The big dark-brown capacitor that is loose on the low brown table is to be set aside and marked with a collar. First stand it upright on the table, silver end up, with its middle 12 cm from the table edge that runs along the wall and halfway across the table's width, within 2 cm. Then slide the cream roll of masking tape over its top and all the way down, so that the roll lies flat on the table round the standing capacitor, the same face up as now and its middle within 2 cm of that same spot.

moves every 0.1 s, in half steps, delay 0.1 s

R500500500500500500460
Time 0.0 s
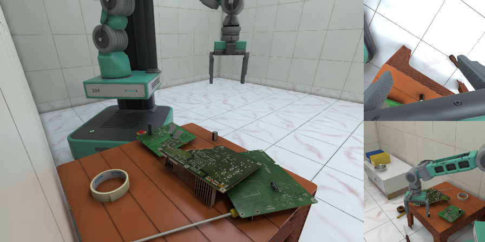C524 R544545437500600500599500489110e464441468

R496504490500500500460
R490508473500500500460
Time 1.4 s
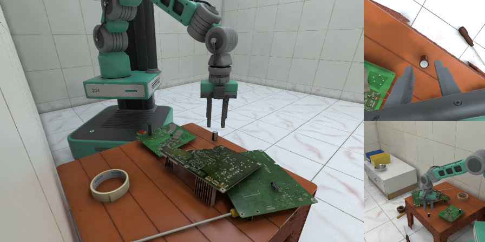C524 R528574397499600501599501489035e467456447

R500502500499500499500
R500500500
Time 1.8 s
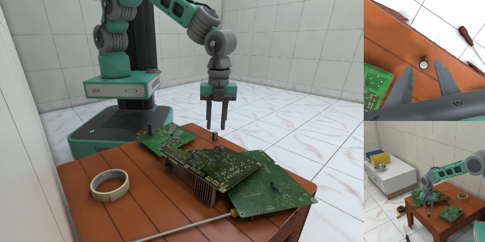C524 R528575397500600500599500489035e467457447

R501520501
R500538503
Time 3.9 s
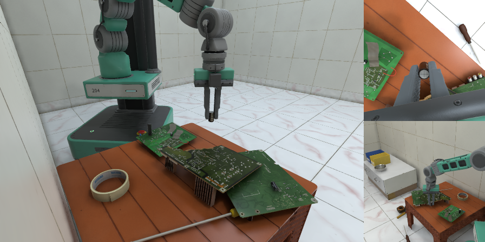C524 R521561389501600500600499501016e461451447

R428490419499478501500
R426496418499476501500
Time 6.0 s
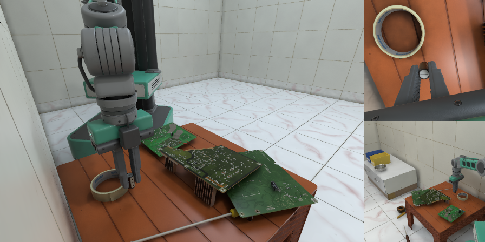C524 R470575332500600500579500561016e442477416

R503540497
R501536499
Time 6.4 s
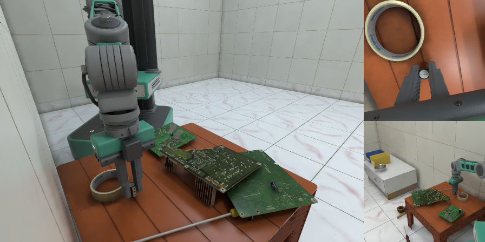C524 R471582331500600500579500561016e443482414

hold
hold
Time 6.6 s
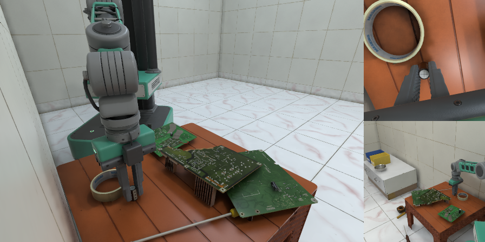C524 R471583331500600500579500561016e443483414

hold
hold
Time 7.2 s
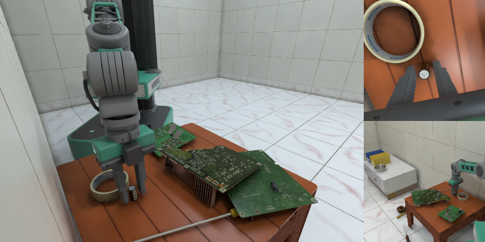C524 R471584331500600500579500561030e443483414

R500470500500500500540
R497454503500500500540
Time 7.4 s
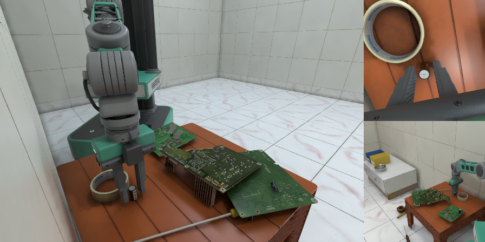C524 R471583332500600500579500561030e443482414

R489448509500500500540
R466456518500500500540
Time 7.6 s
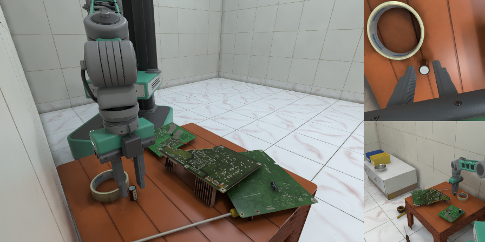C524 R471578332500600500579500561030e443479415

R445474531500500500540
R434496537501500501540
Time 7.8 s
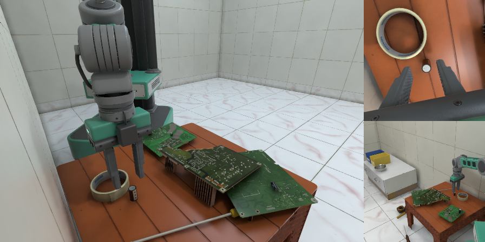C524 R468573333500600499579500561047e441473417

R440512534501500501540
R458526523503500500534
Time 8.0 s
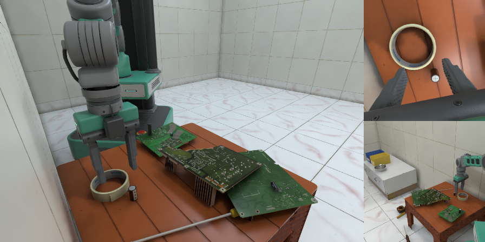C524 R461572337500600499579501561065e438467420

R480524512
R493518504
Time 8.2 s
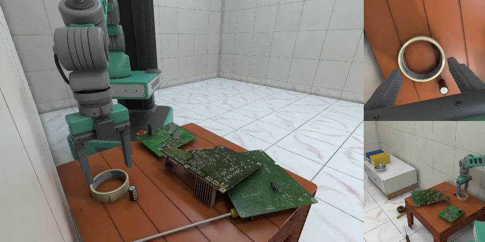C524 R456575340500600500579500561083e436465421

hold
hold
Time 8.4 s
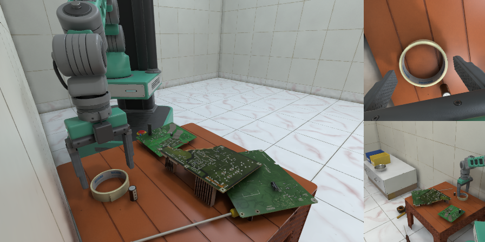C524 R455577340500600500579500561099e435466420

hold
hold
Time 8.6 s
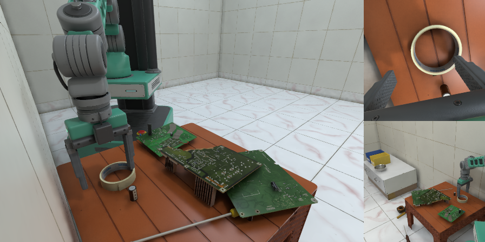C524 R455577340500600500579500561099e435466420

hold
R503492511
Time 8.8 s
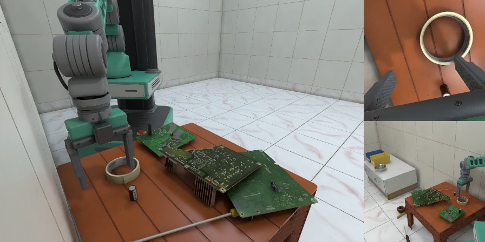C524 R455577340500600500579500561099e435466420

R508486527
R512488548
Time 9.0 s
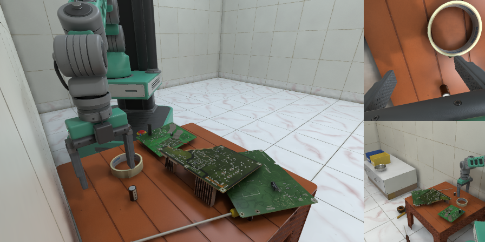C524 R455577341500600501579500561099e435465421

R514498563
R514506555
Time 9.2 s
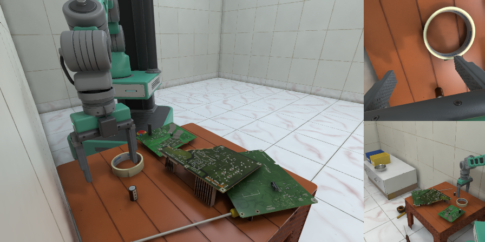C524 R457575346500600500579500561099e436461424

R511512538500500500500
R503510520
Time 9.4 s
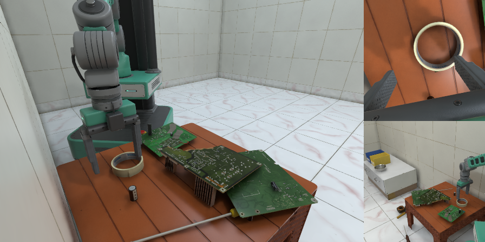C524 R458576352500600500579500561099e436457427

R502504507
hold
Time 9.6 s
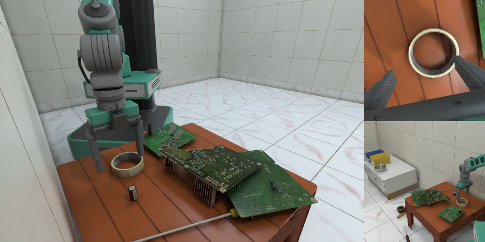C524 R459577355500600500579500561099e437456428

hold
hold
R505496515
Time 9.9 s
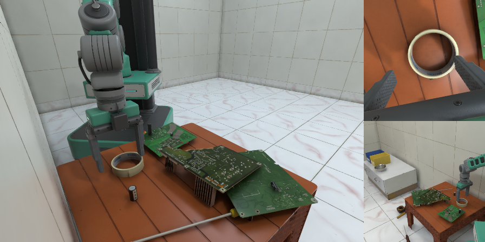C524 R459577355500600500579500561099e437456428

R509496531
R509512531
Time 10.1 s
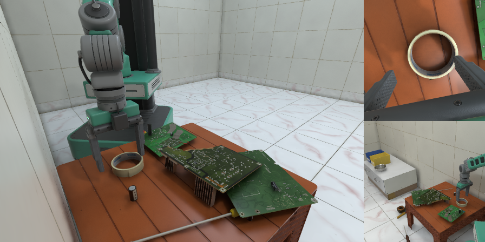C524 R459577356500600500579500561099e437455429

R505534521500500500497
R502542513
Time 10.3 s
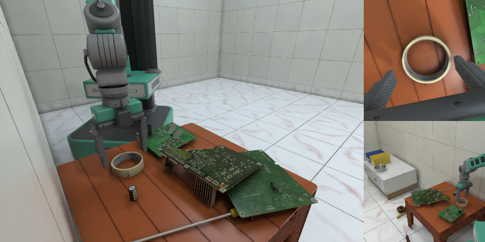C524 R460577359500600500579500561099e437454430

R500536503500500500496
R500522500500500500497
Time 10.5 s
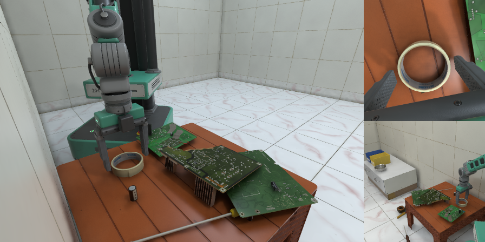C524 R460582361500600500579500561096e438455430

hold
R500500500500500500497
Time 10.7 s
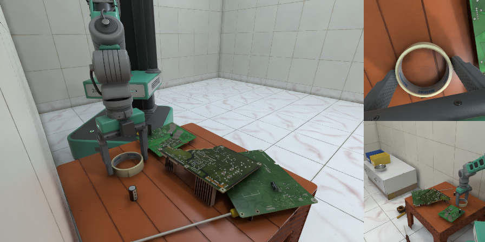C524 R460585361500600500579500561093e438457429

hold
R500500500500500500497
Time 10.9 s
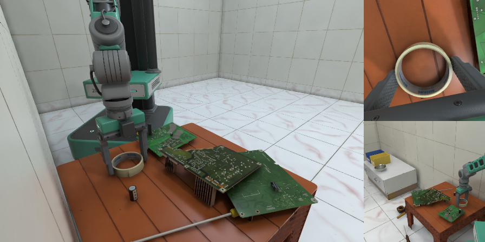C524 R460585361500600500579500561090e438457429

hold
R500500500500500500497
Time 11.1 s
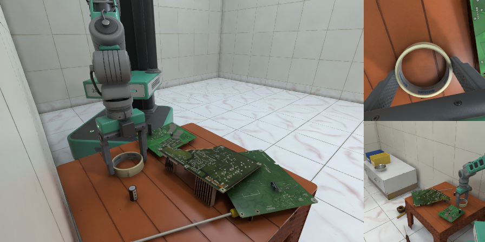C524 R460585361500600500579500561087e438457429

hold
R500500500500500500497
